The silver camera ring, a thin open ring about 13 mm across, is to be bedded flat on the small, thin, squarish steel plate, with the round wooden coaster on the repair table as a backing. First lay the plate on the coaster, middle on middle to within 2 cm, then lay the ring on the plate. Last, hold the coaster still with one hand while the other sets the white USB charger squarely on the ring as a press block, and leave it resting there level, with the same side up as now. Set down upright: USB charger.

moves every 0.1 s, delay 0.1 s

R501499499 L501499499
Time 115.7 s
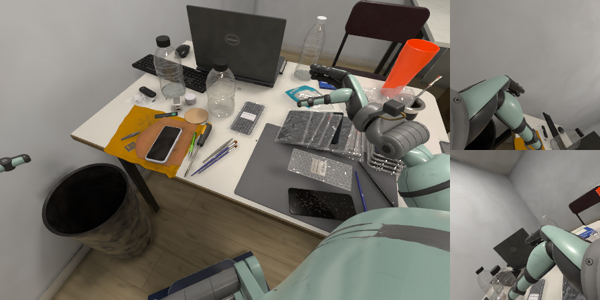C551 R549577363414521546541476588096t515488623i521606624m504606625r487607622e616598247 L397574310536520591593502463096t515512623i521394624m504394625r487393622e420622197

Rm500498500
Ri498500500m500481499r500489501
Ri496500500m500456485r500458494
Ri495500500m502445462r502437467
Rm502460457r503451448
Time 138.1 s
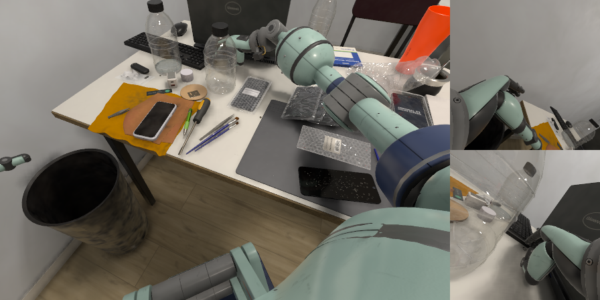C551 R499603434471593524423463552036t523546581i521604625m504590619r490540567e563568334 L397574311536520591593501463096t515512623i521394624m504394625r487393622e420622197

R501503497m500505502
R501501497m500505502
Rm500505502
Rm500505502
Rm500505501
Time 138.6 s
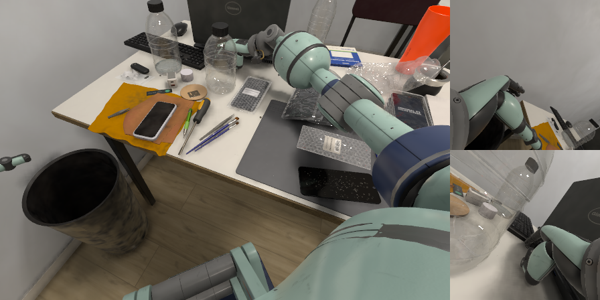C551 R499606434471593524423463552039t523546581i521601626m504598623r490540567e561568334 L397574311536520591593501463096t515512623i521394624m504394625r487393622e420622197

Rm500505501
Rm500505501
R501498496500501500500
R499498495497502501500
R498499494494503503500
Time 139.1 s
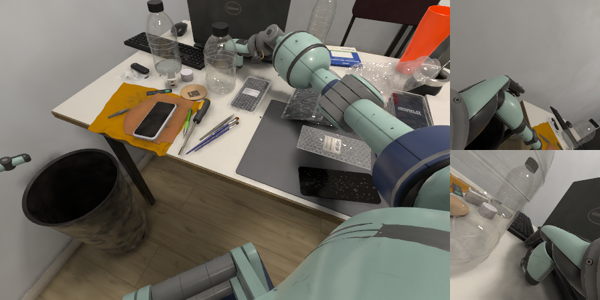C551 R499606434471593524424463553043t523546581i521601626m504606625r490540567e561568334 L397574311536520591593502463096t515512623i521394624m504394625r487393622e419622197

R498499494495503503500
R500499494497502501500
R501499495m500502500
R501498496500501500500m500502500
Rm500503500
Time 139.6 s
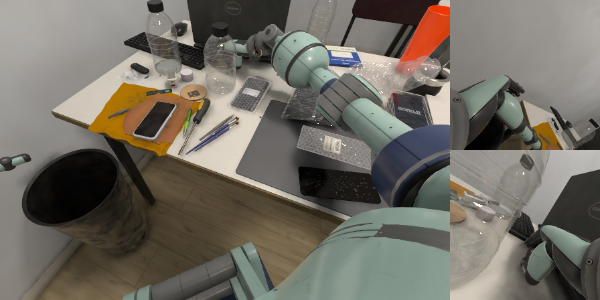C551 R498606433469593519427464558043t523546581i521601626m504606625r490540567e560568334 L397574311536520591593502463096t515512623i521394624m504394625r487393622e419622197

hold
Rm500503499
R500498496499500501500
R500498496498500501500
Rm500502499
R501498495
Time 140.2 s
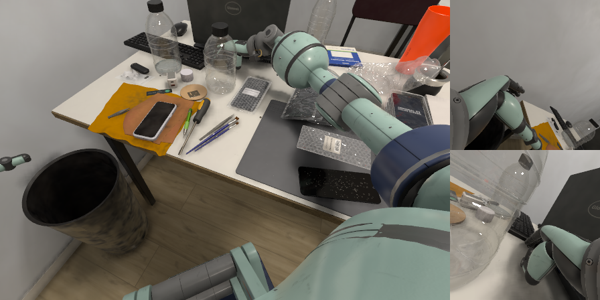C551 R498607433468593517427464559044t523545581i521601626m504607625r490540567e559568334 L397574311536520591593502463096t515512623i521394624m504394625r487393622e419622197

Rm500501499
R501498495500500500500m500500501
R501498495m500499501
R502498495i500506498
R504499494500501500500i500505498m500499501
R505498493500502500500m500499500
R506498493500503500500i500501500
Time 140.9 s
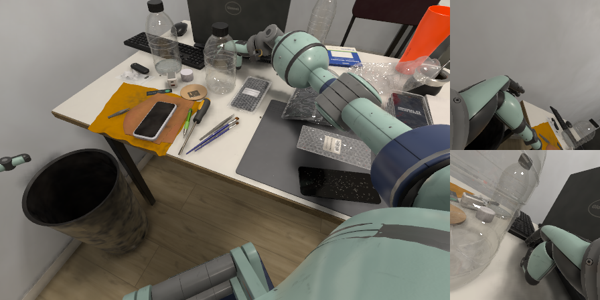C551 R498607433468593517427465559045t523546581i521605624m504607626r490540567e560568334 L397574311536520591593501463096t515512623i521394624m504394625r487393622e420622197

R507498492500504500500
R507498492500504500500m500500499
R506499492500503500500
R504498493500502500500
Rm500500501
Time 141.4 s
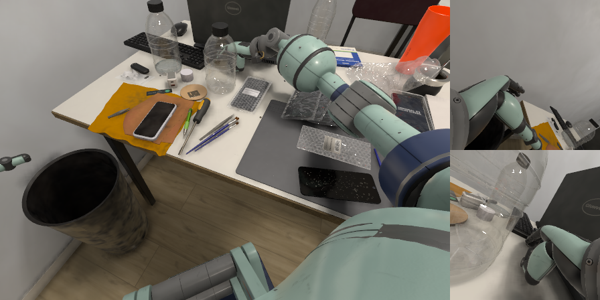C551 R501607431470593519431465563045t523546581i521606624m504606625r490540567e567571332 L397574311536520591593502463096t515512623i521394624m504394625r487393622e419622197

hold
R501499497
hold
hold
Rm500500499
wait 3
R502499497503501498500m500500501
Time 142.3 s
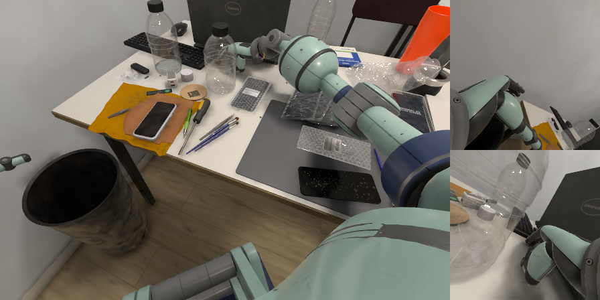C551 R501607430470593519431465564045t523546581i521606624m504606625r490540567e569571332 L397574311536520591593502463096t515512623i521394624m504394625r487393622e419622197

R503499495505501496500
R505500493504502496500
R506500491e503499499
R508500488500502500500
R510500485500503500500
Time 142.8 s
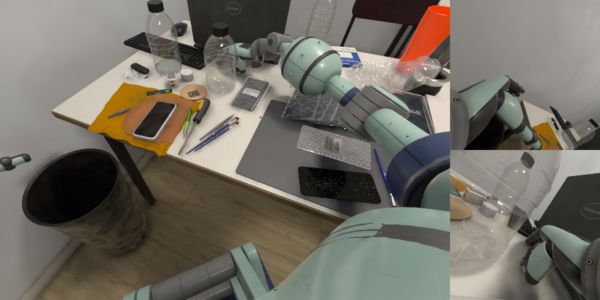C551 R503607429474594524431465563045t523546580i521606624m504607625r490540567e574571330 L397574311536520591593502463096t515512623i521394624m504394625r487393622e419622197

R512500483500503500500i500497501
R513500482500503500500i500495502
R513500481500504501500i500493502
R512500481500504501500i499493502
R511501483500503500500i499497501
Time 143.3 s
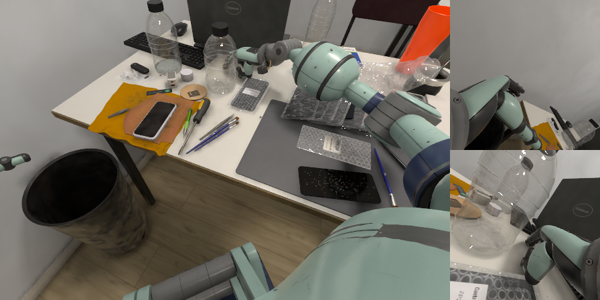C551 R509607421475593526435465567044t523546581i521603625m504607626r490540567e586572325 L397574311536520591593502463096t515512623i521394624m504394625r487393622e419622197

R510501485499502499500i500503499
R508501488499502499500i501508497
R505500490499502500500i501510496
R502496494498500499500i501508497
R500491499497498497500
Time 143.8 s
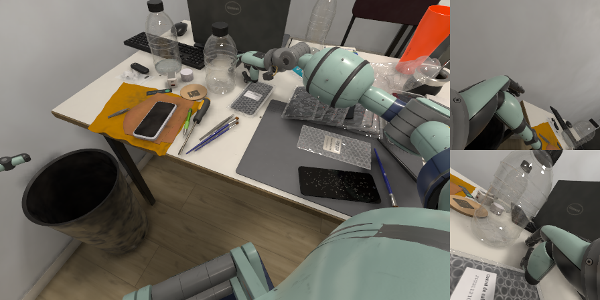C551 R513606415477594527438465570045t523546581i521606624m504607626r490540567e593572321 L397574311536520591593502463096t515512623i521394624m504394625r487393622e419622197

R497485505494496494500i500499500
R494483508491494491500i500496502
R491483511490493489500
R490486512490492489500i500498501
R490488512490492490500
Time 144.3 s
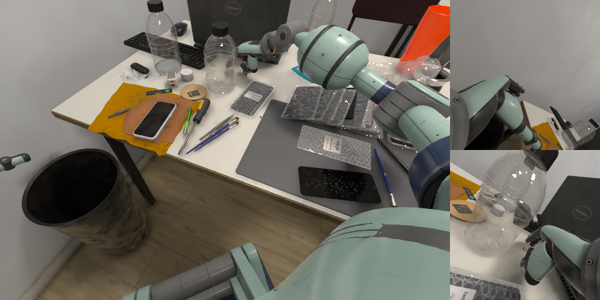C551 R512601418487598513429481568046t523545581i521607624m504607626r490540567e584566328 L397574311536520591593502463096t515512623i521394624m504394625r487393622e419622197

R491490510492494491500
R494493505495496493500
R498495500498498496500
R500497498499499499500
hold
